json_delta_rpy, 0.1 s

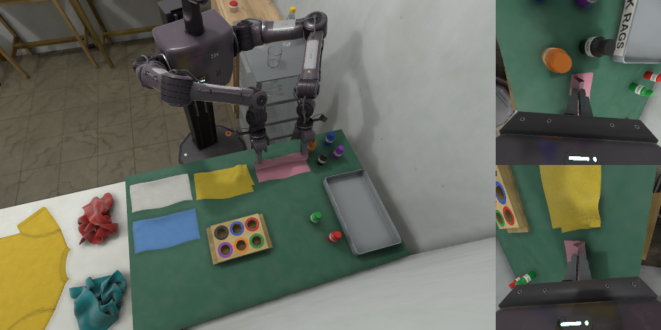R 538 12 64, 44 -15 -89, -84 29 -46, 2. L 603 207 63, 44 -15 -89, 84 -29 46, 2. Base. Camera 925 -330 996, -38 27 -89, 54 84 3

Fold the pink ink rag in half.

{"right": {"position": {"x": -5.5, "y": 1.2, "z": -3.4}, "rotation": {"roll": -0.7, "pitch": -1.3, "yaw": 0.1}, "grip": 0.01}, "left": {"position": {"x": -5.4, "y": 1.9, "z": -4.2}, "rotation": {"roll": -0.2, "pitch": -1.3, "yaw": 0.0}}}
